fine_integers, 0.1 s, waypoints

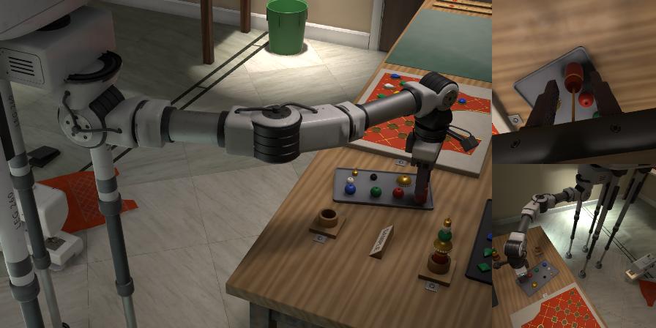R 830 340 52, 2 0 -100, 0 -100 0, 42. Camera 977 -890 907, -35 75 -56, 91 42 0
82979,33987,5177,31411,23,254,4155

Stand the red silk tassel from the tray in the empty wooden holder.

82967,33992,5196,31418,5,1,1655
